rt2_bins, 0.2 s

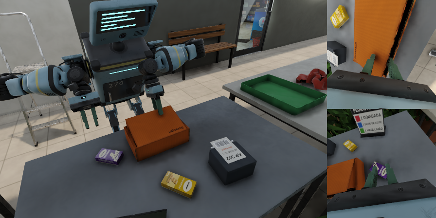R 551 -249 159, 74 -3 -68, -6 -100 -2, 24. L 542 42 112, 40 0 -92, -92 1 -40, 36. Base. Camera 1186 -231 572, -76 35 -54, 45 89 -6

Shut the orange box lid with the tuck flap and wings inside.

0 128 128 128 128 128 128 199 128 128 128 128 129 128 175 128 128 128
